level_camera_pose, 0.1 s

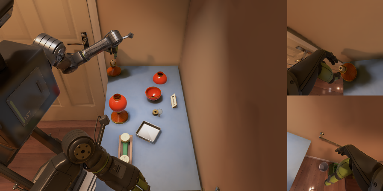R -44 665 241, 0 100 0, 96 0 -29, 96, tips 15 -12 123, 21 106 124, 4 106 125, -13 107 122, -28 104 102. L -184 896 1135, -1 100 1, 46 1 -89, 32, tips 15 -23 124, 24 -71 125, 7 -71 125, -10 -40 66, -21 -39 60. Base. Camera 1054, 1 75 66, 100 -1 0
R489666310500600500596500471096t500500500i500500500m500500500r500500500l500500500 L454724534499600501546501411032t500500500i500500500m500500500r500500500l500500500 B500500500

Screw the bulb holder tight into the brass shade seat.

L453726534499600501549501413032
